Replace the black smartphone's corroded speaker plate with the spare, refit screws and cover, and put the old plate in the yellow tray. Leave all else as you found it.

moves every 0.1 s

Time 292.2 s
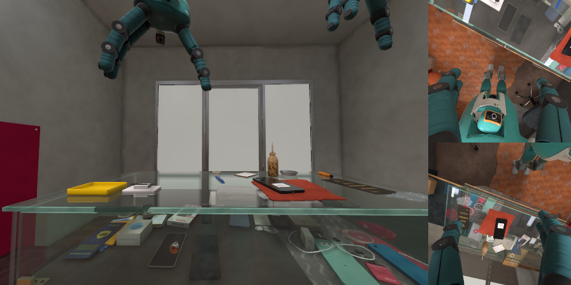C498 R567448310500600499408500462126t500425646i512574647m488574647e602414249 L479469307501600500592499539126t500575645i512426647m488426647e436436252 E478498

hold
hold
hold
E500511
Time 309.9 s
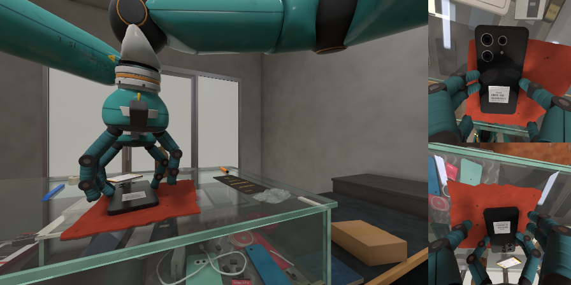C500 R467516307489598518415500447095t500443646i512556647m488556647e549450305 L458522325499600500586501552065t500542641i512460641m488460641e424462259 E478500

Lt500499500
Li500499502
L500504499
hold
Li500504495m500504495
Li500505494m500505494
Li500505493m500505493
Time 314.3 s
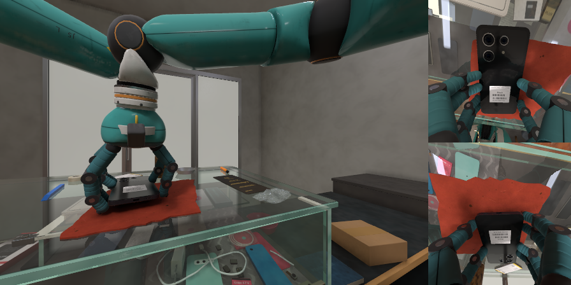C500 R465522309489598518416500446077t500450646i512544647m488545647e546453306 L458519325500600500586500552058t500538640i512463639m488463639e424460258 E478500

Rt500501500i500495500m500495500
Rt500511500i500492500m500492500
Rt500512500i500491499m500490499
Rt500513499i500488499m500487499
Rt500513499
Ri500488499m500487499
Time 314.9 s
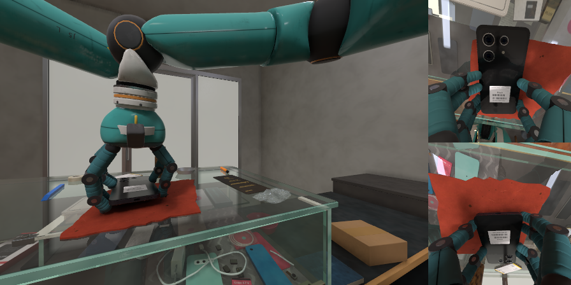C500 R465522309489598518416500446070t500454646i512540647m488542647e546453306 L458519325500600500585500552058t500538640i512463639m488463639e424460258 E478500

Rt500513499
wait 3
L500498500
L500497500
L500496500
L500495499
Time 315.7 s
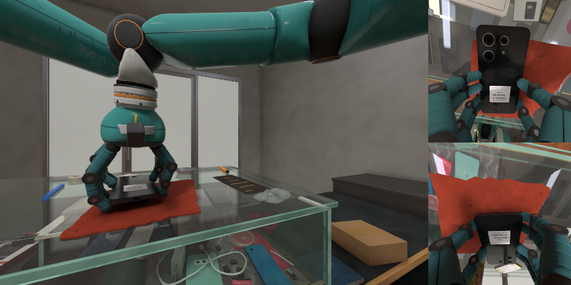C500 R465521309489598518416500446069t500454646i512539647m488542647e546453306 L458518325500600500585500552055t500536639i512464639m488464639e424460258 E478500

L500495499
Ri500491499 L500497500
hold
L500499500i500509497m500509497
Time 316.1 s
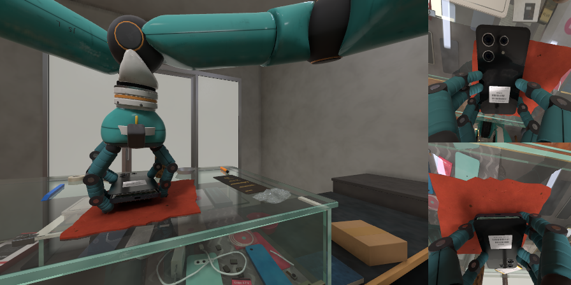C500 R465522309489598518416500446069t500454646i512539647m488542647e546454306 L458517325500600500586500552053t500535639i512465639m488465639e424459258 E478500

hold
hold
L500501500t500497497i500504498m500504497
Lt500512499i500493497m500493497
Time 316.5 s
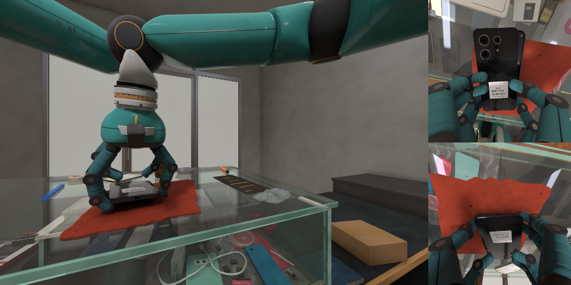C500 R465522309489598518416500446069t500454646i512539647m488542647e546454306 L458517325500600500586500552034t500525635i512473636m488474635e424459258 E478500

Lt500511499i500492500m500492500
Lt500503499i500498499m500497500
Lt500503498i500497499m500497499
Lm500498499
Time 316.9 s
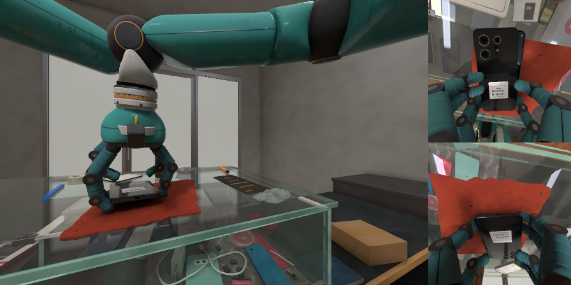C500 R465522309489598518416500446069t500454646i512539647m488542647e546454306 L458517325500600500586500552049t500534633i512467634m488467634e424459258 E478500

hold
R500500500 Lt500502501i500499501m500498501
R500501500 Lt500504507i500494508m500494508
R500504500 Lt500506508
R500506500
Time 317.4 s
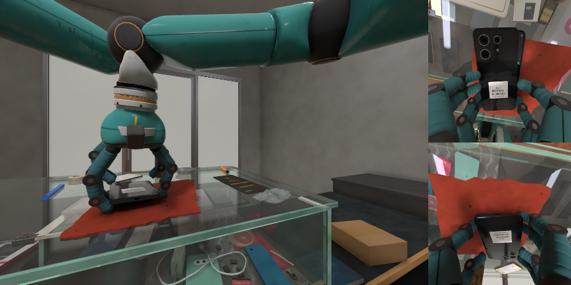C500 R465522309489598518416500446069t500454646i512538647m488542647e546454306 L458517325500600500586500552062t500539639i512460640m488460640e424459258 E478500

R500507500
R501508500
hold
Ri500494500
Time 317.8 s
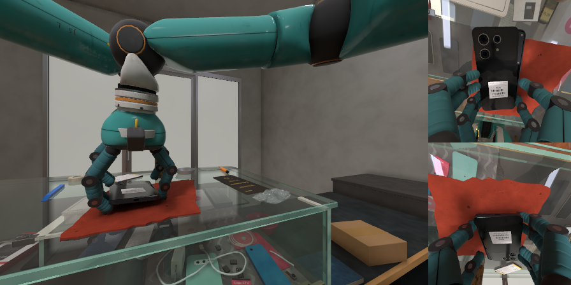C500 R465523309487598517415498447068t500454646i512537645m488541647e547455307 L458517325500600500586500552065t500542641i512459642m488460642e424459258 E478500

hold
hold
hold
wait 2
L499498501
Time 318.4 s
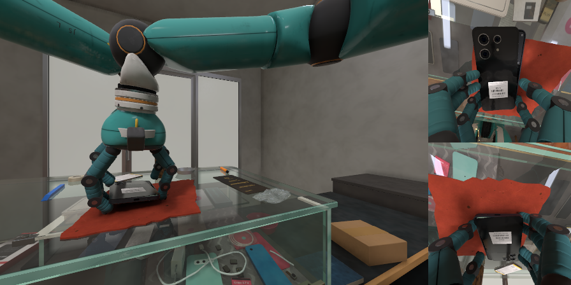C500 R465523309487598517415498447068t500454646i512538645m488541647e547454307 L458517325500600500586500552065t500542641i512459642m488460642e424459258 E478500

hold
Rt500512499m500489499 L500499501
Rt500511499i500491501m500490499
Rt500507499i500494501m500493499
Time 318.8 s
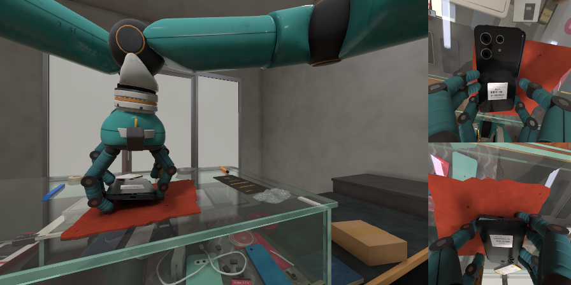C500 R464523309487598517415498447062t500458645i512536645m488538647e547454307 L458516325500600500586500552065t500542641i512459642m488460642e425459258 E478500

Rt500504500i500496502m500494500
Rt500502500i500497502m500495500
Rt500501500i500498501m500496499 Lm500499500
Rt500501500i500499501
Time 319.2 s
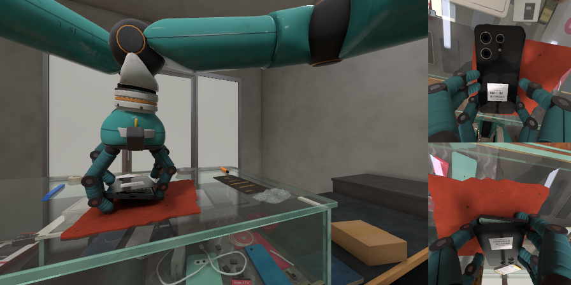C500 R464523309487598517415498447063t500457645i512536645m488538647e547455307 L458516325500600500586500552065t500542641i512459642m488460642e425459258 E478500

Rm500497500
Rt500501500m500499500
Rt500499500i500500501m500500501
Rt500498500i500502500m500501500
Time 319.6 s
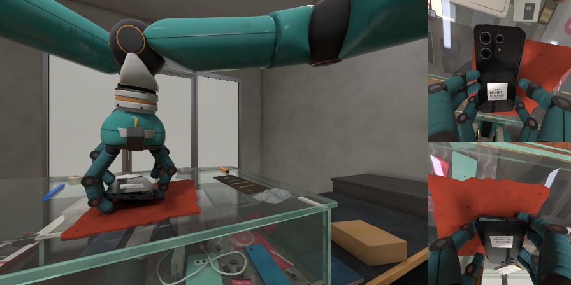C500 R464523309487598517415498447064t500456645i512536645m488540647e547455307 L458516325500600500586500552065t500542641i512459642m488459642e425459258 E478500

Rt500497500i500503500m500502500
Rt500495500i500504501m500503500
Rt500492500i500511501m500507499
Rt500492500i500513502m500508499
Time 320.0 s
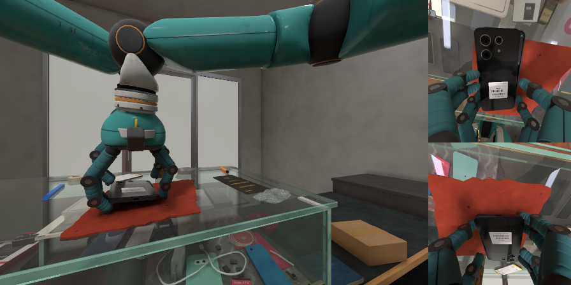C500 R465523309488598517415499447073t500451645i512539644m488545647e547454306 L458516325500600500586500552065t500542641i512459642m488459642e425459258 E478500

Rt500494500i500514502m500505500
Ri500514502m500501500
Rt500501500i500515502
Rt500504500i500516502
Ri500517502
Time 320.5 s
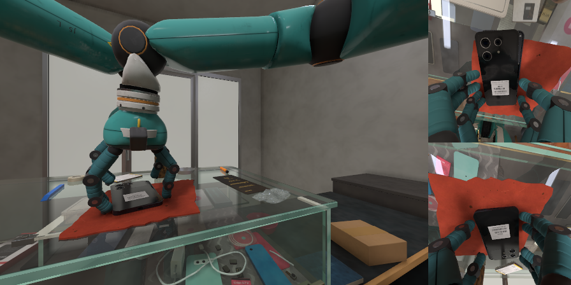C500 R465522310487598517415498447078t500449645i512541646m488547647e547454307 L458516325500600500586500552065t500542641i512459642m488459642e424459258 E478500

Rt500503500i500518501
Ri500519501
Ri500520500
Ri500521500
Ri500522500
Rt500501500m500499500
Rt500493500i500533497m500508500
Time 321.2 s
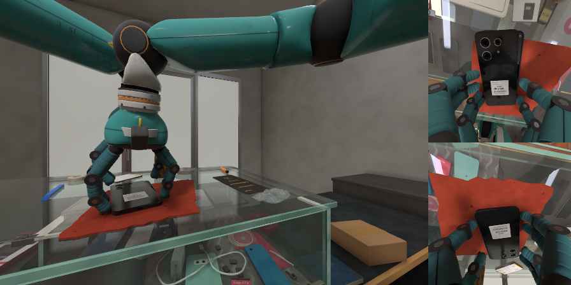C500 R465522310487598517416498446077t500451645i512543647m488547646e547454307 L458516325500600500586500552065t500542641i512459642m488459642e424459258 E478500

Rt500489500i500537494m500511500
Rt500491500i500537493
Ri500524493
Rt500498500i500492502
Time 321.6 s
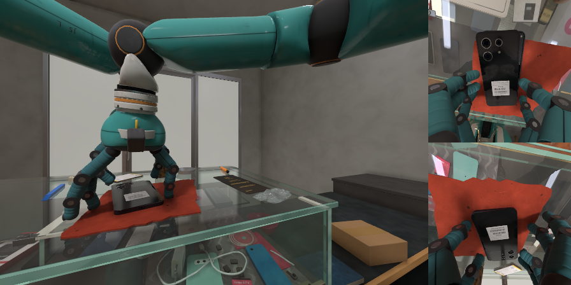C500 R465523309489598518416500446111t500441645i512581642m488557647e546454306 L458516325500600500586500552065t500542641i512459642m488459642e425459258 E478500

Ri500480505
Ri500480504
Ri500488502
Rt500509502i500488504m500492501
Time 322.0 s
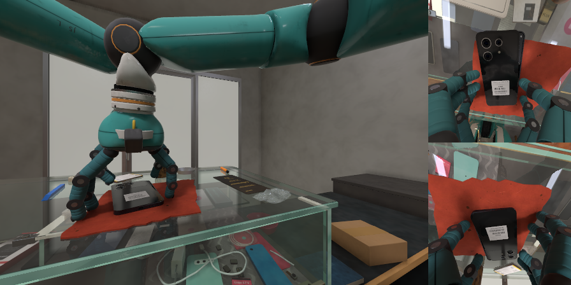C500 R464523309489598518416501446107t500439645i512569644m488558647e546454306 L458516325500600500586500552065t500542641i512459642m488459642e425459258 E478500

Rt500523502i500479505m500482501
Rt500534500i500470505m500475500
Rt500531499i500470504m500482499
Rt500519500i500475504m500496500
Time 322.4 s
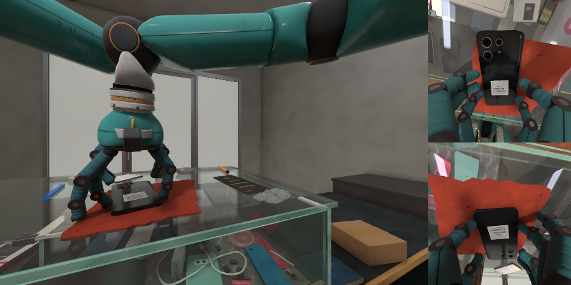C500 R464523309490598519416501446084t500452646i512568646m488540647e545454306 L458516325500600500586500552065t500542641i512459642m488459642e425459258 E478500

R504502501t500505500i500482503m500504500
R505495498t500497500i500488502m500508500
R506489496t500494500i500493501m500509500
R505484494t500489499i500497499m500512499
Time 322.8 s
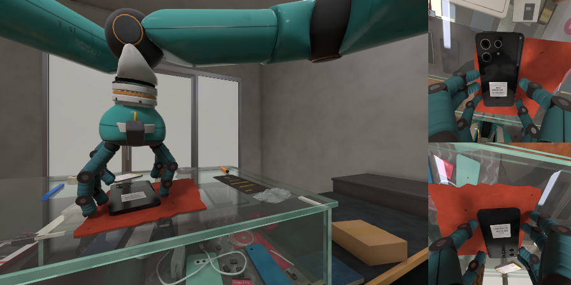C500 R466520308489598518416500447084t500451647i512557648m488547647e547452306 L458516325500600500586500552065t500542641i512459642m488459642e425459258 E478500

R504484492t500490499i500501499m500511499
R505486490
R507488488
R509489486m500501500
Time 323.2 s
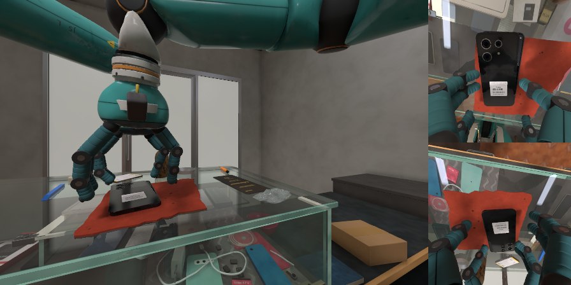C500 R469514303489598518416500446099t500442646i512558647m488558647e550449305 L458516325500600500586500552065t500542641i512459642m488459642e425459258 E478500

R507492489
hold
hold
hold
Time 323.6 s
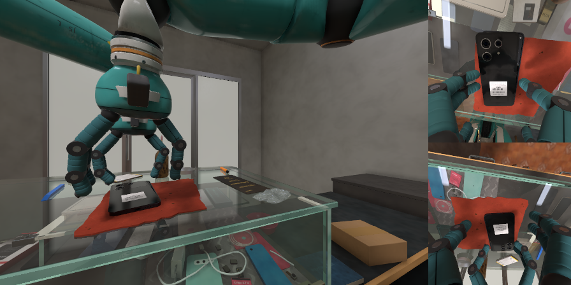C500 R470511301489598518416500447099t500441646i512558647m488558647e551447305 L458516325500600500586500552065t500542641i512459642m488459642e425459258 E478500

R500501500
hold
hold
L500506498500498500500
L500514496500495500500
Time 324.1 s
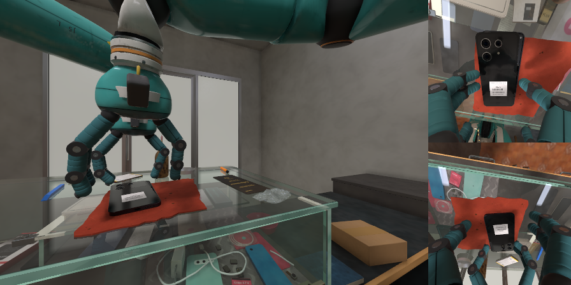C500 R470512301489598518416500446099t500441646i512558647m488558647e551447305 L458517325500600500585500553065t500542641i512459642m488459642e424459258 E478500

L499515496500495500500
L500510498
L500507499
L500507499
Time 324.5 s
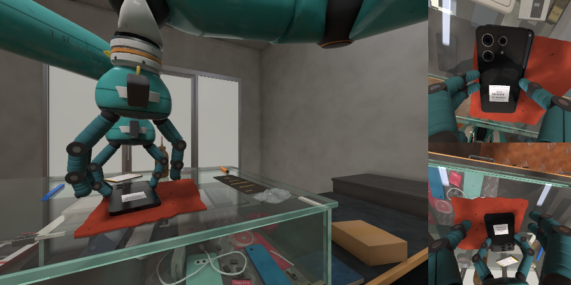C500 R470512301489598518416500446099t500441646i512558647m488558647e551447305 L458522324500600500583500556065t500542641i512459642m488459642e422461258 E478500

L500505500
L500505500
hold
Lm500501500
hold
L500503500
L500502500
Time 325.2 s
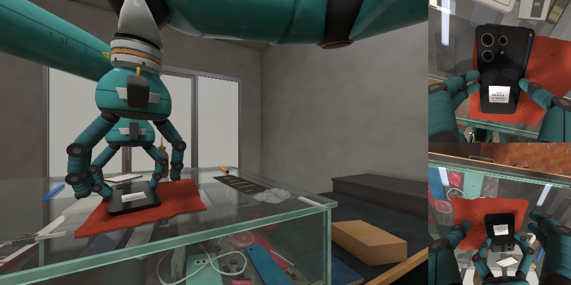C500 R470512301489598518416500446099t500441646i512558647m488558647e551448305 L458522324500600501583499556065t500541641i512459642m488459642e422462258 E478500

L500501500
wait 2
Lt500497497i500505493m500505493
Lt500495493
Lt500496495i500503496m500503496
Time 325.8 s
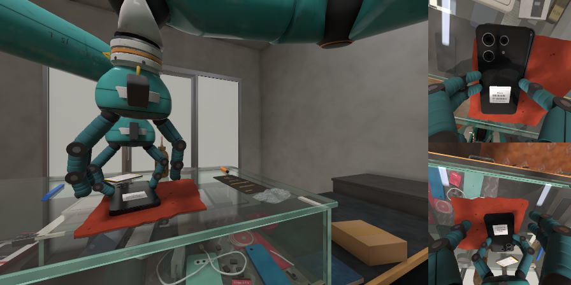C500 R470512301489598518416500446099t500441646i512558647m488558647e551447305 L458522324500600500583500556060t500541638i512463637m488463637e422462258 E478500

Lt500497502i500500503m500500503
Lt500495502i500503502m500503502
Lt500494500i500505500m500505500
Lt500494499
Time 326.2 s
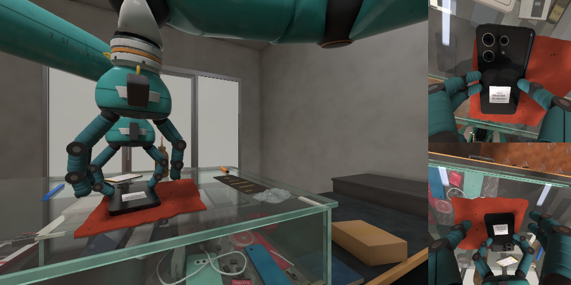C500 R470511301489598518416500446099t500441646i512558647m488558647e551447305 L458522324500600500583500556059t500538638i512463638m488463638e422462258 E478500

Lt500492498i500506498m500506498
hold
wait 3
L500501500
L500502499
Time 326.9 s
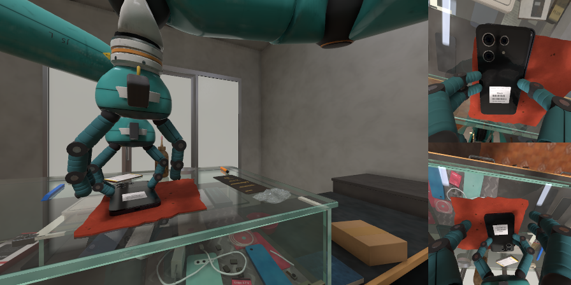C500 R470512301489598518416500446099t500441646i512558647m488558647e551447305 L458522324500600500583500556058t500538638i512463638m488463638e422462258 E478500

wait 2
L500501500
L500500500
L500499500
L500497500
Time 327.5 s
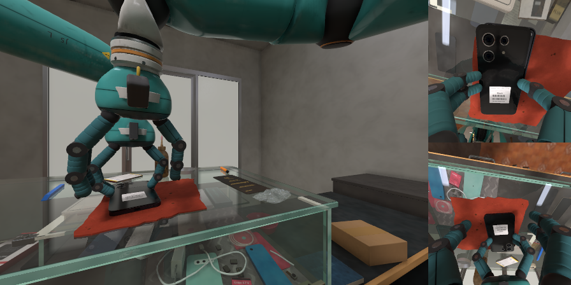C500 R470512301489598518416500446099t500441646i512558647m488558647e551447305 L458522323500600500583500556058t500538638i512463638m488463638e422462257 E478500

hold
L500498500
hold
hold
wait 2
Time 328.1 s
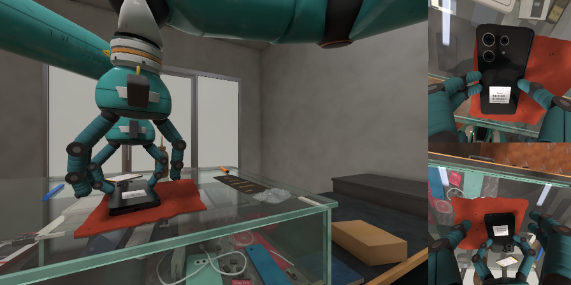C500 R470512301489598518416500446099t500441646i512558647m488558647e551447305 L458522323500600500583500556058t500539638i512463638m488463638e422461257 E478500

L497500506
L494500511500501500500
L493500513500502500500
L493499514500502500500
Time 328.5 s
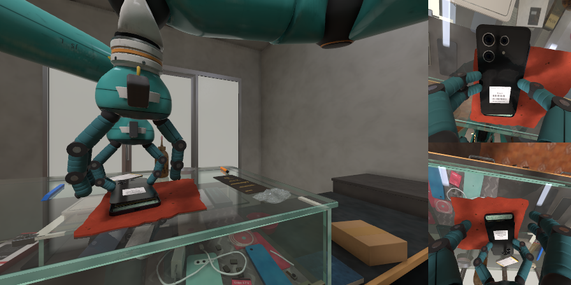C500 R470512301489598518416500447099t500441646i512558647m488558647e551447305 L455521328500600500584500555058t500539638i512463638m488463638e425462259 E478500

L493499514500502500500
L493500513500502500500
L494501510
L496502508501501500500
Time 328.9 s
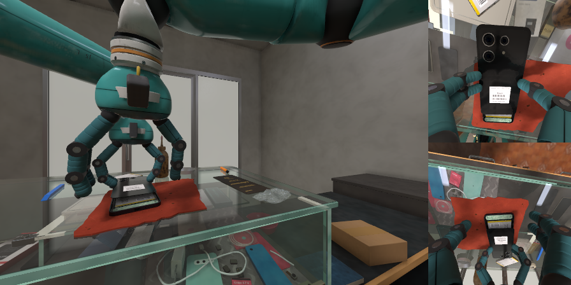C500 R470512301489598518416500446099t500441646i512558647m488558647e551447305 L452521333500600500585500553058t500539638i512463638m488463638e431464261 E478500

L498503505
L499504502
hold
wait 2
Lt500493498i500505499m500505499
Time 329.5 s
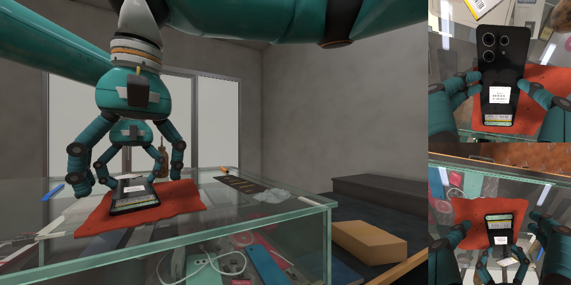C500 R470512301489598518416500446099t500441646i512558647m488558647e551447305 L452522334500600501585499553058t500539638i512463638m488463638e432465262 E478500

Lt500497501i500501502m500502502
Lt500502503i500497504m500497504
Li500496505m500496505
Lt500503502
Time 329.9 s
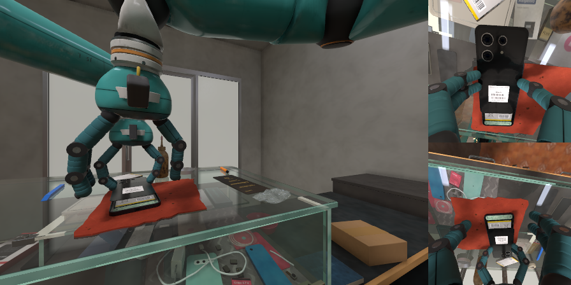C500 R470512301489598518416500446099t500441646i512558647m488558647e551447305 L452522334501600501585499553061t500539640i512460641m488460641e431465262 E478500

Li500497502m500497502
Lt500503501
L500503500t500503500
Lt500502500i500498501m500498501
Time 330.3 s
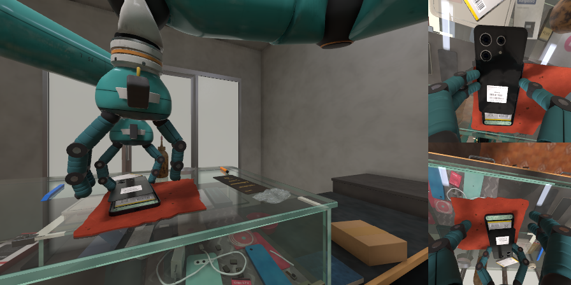C500 R470512301489598518416500446099t500441646i512558647m488558647e551448305 L452522334500600501585500553066t500542641i512459643m488459643e432465262 E478500

hold
hold
Lt500499500
Lt500499501m500501500
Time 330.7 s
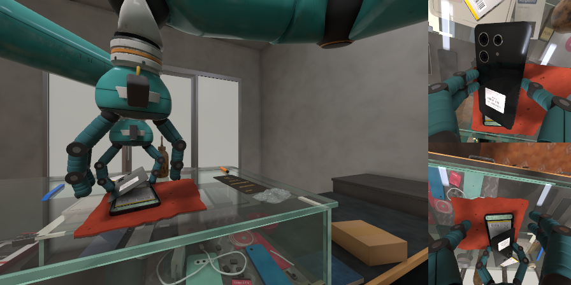C500 R470512301489598518416500446099t500441646i512558647m488558647e551447305 L452522334500600501585500553069t500544641i512458644m488457644e432465262 E478500

Lt500498501i500501500
Lm500501499
Li500501499m500502499
hold
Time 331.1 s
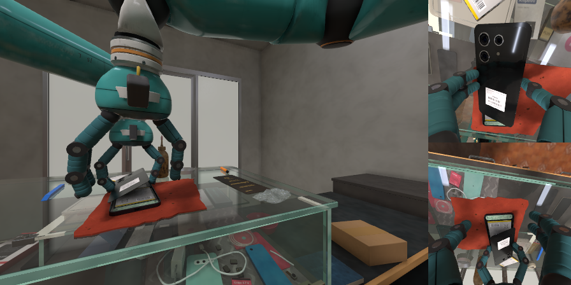C500 R470512301489598518416500446099t500441646i512558647m488558647e551447305 L452522334500600501585499553068t500543642i512458643m488458643e431465262 E478500

Li500501499
Lt500498500i500502500
Lt500507504i500493504m500493504
Lt500512505i500488505m500488505
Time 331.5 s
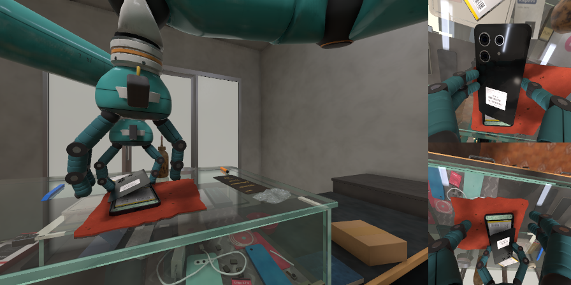C500 R470512301489598518416500446099t500441646i512558647m488558647e551447305 L452522334500600501585499553070t500544643i512457644m488457644e431465262 E478500

Lt500513504i500487504m500487504
Lt500506501i500496501m500495501
Lt500500499
Lt500496499i500498499m500498499
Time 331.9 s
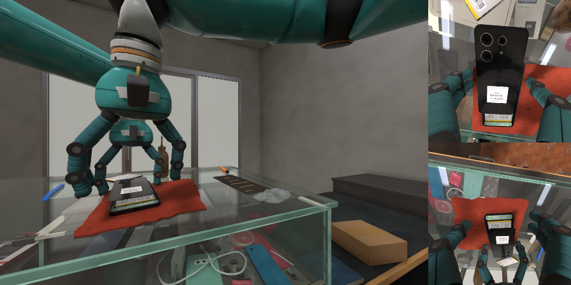C500 R470512301489598518416500446099t500441646i512558647m488558647e551447305 L452523334500600501585500553091t500554646i512447647m488446647e432465262 E478500

Lt500489499i500503500m500504500
Lt500484499i500509500m500510500
Lt500482499i500513501m500514501
Lt500507500i500499500m500499500
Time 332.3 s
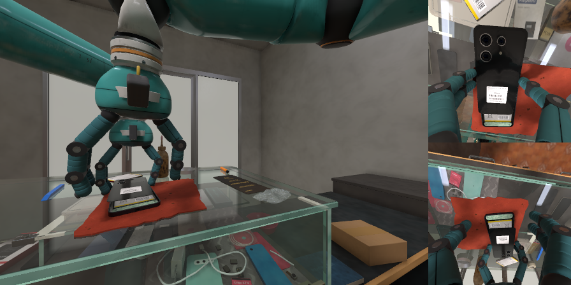C500 R470512301489598518416500446099t500441646i512558647m488558647e551447305 L452523334500600501585500553073t500542646i512453647m488450647e431465262 E478500

Lt500513500i500495499m500497499
Lt500515499i500494499
Lt500505499i500497499m500498499
Lt500499500i500499500
hold
Li500501500
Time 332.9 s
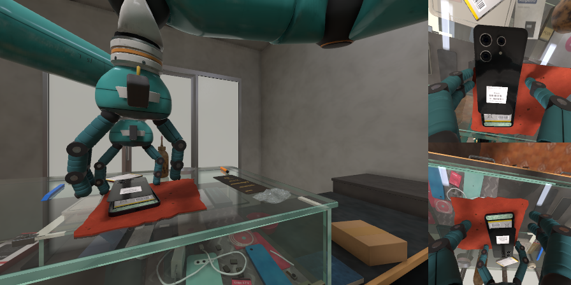C500 R470512301489598518416500446099t500441646i512558647m488558647e551447305 L452523334500600501585500553089t500553645i512448647m488448646e432465262 E478500

hold
hold
L502491497
L503483494
L504479493
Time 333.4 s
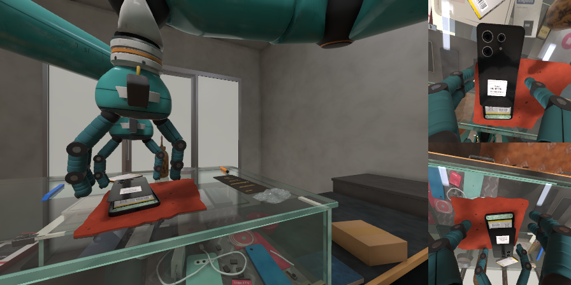C500 R470512301489598518416500446099t500441646i512558647m488558647e551447305 L453518332500600501585500553088t500553645i512448646m488448646e430463261 E478500

L504480493499500500500
L504479493
L504481494
L502488497
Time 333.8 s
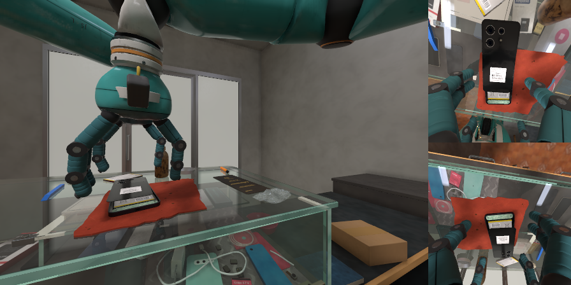C500 R470512301489598518416500446099t500441646i512558647m488558647e551447305 L455509330500600500585500553088t500553645i512448646m488448646e430458259 E478500

L500496499
L500500500
hold
hold
R514481502t500505500i500497500m500496500e515488497 L499479497
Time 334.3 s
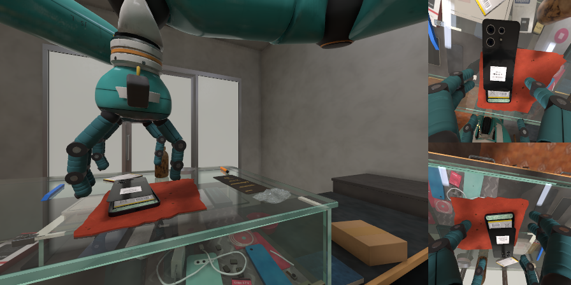C500 R471511301489598518416500446099t500441646i512558647m488558647e551447305 L455508329500600500585500553088t500553645i512448646m488448646e430457259 E478500

R528463505t500512500i500489500m500488500e530480495 L497459492
R535458506i500489500m500488500e538481493 L493454482
R538465507499501500500t500508500i500489500m500488500e538487494 L489464473
R540471508497509499500t500504500i500489500m500489500e537489493 L485469467
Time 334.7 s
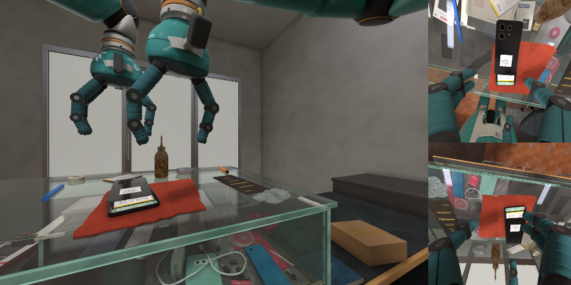C500 R486494304489598518414499448074t500453646i512546647m488544647e566439302 L451490321500600501585500553088t500553645i512448646m488448646e424447254 E478500

R543480509494519498500t500503500i500495500m500495500e535494493 L483477462
R546483511493524499500t500505500i500495500m500496500e537496491 L482481459
R549488511493526499500t500496500i500499500m500499500e538498489 L482488457
R552492511492527498500t500507499i500490499m500490499e539502489 L480495455
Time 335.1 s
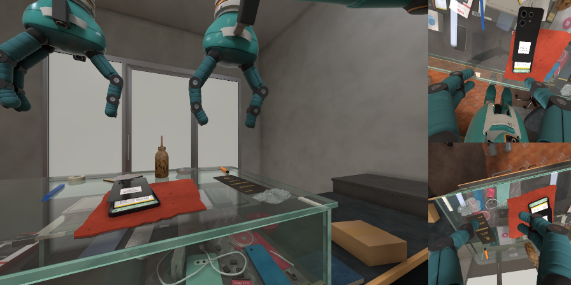C500 R507488309495599511402497483068t500455646i512540647m488539647e583438299 L443483303500600501585500553088t500553645i512448646m488448646e408442241 E478500

R552491511492526498500t500503500i500498500m500498500e538502487 L480496454499499500500
R553492512492526498500t500505500e537504486 L479499453
R548492511493524499500t500502500e533504485 L480498453
R530495506496516499500i500501500m500502500 L480496452
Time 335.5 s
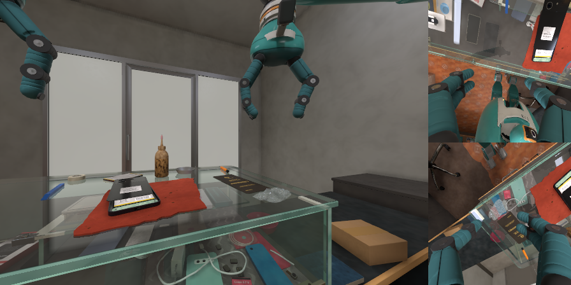C500 R529484314499600501402499520060t500460645i512538647m488537647e599439292 L434481282500600501585500553088t500553645i512448646m488448646e393441225 E478500

R510498501 L481498456
R500500501 L487500473
hold
R500501501
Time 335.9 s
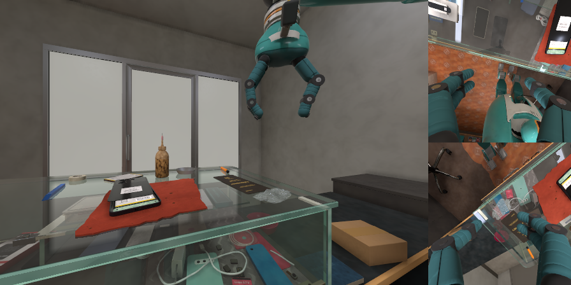C500 R530484314500600500402500522060t500461645i512538647m488538646e601439292 L430481272500600500585500553088t500553645i512448646m488448646e388441214 E478500

hold
hold
hold
L499500500
